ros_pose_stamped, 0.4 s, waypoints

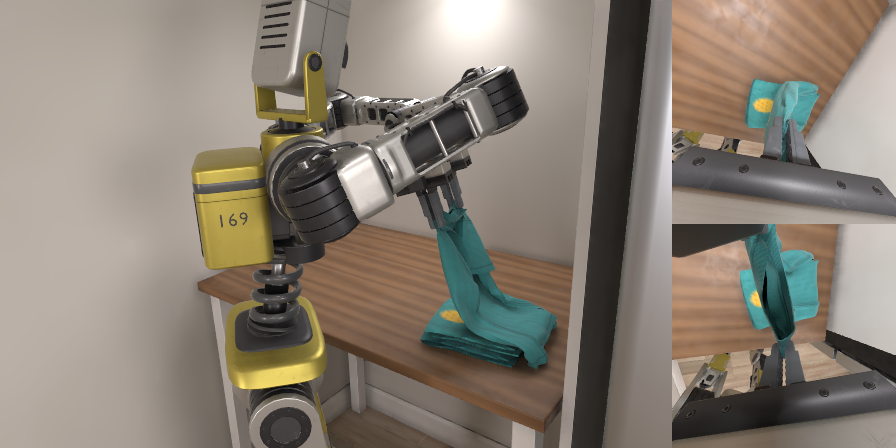R 326 98 1077, 25 -18 -95, 74 -59 31, 6. L 408 202 1078, 24 -19 -95, 75 -59 31, 7. Base. Camera -43 -892 1424, 15 94 -31, 98 -18 -6
right_pose: {position: {x: 0.3258, y: 0.0977, z: 1.0768}, orientation: {x: 0.889, y: 0.430, z: 0.075, w: 0.136}}
right_gripper: {position: 0.0059}
left_pose: {position: {x: 0.4081, y: 0.2015, z: 1.0777}, orientation: {x: 0.889, y: 0.431, z: 0.069, w: 0.139}}
left_gripper: {position: 0.0071}
base: {forward: 0.0000, left: 0.0000, turn_left: 0.000}

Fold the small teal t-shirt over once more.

right_pose: {position: {x: 0.3290, y: 0.0847, z: 1.0766}, orientation: {x: 0.898, y: 0.411, z: 0.072, w: 0.137}}
right_gripper: {position: 0.0048}
left_pose: {position: {x: 0.4158, y: 0.1846, z: 1.0785}, orientation: {x: 0.898, y: 0.411, z: 0.066, w: 0.140}}
left_gripper: {position: 0.0073}
base: {forward: 0.0000, left: 0.0000, turn_left: 0.053}
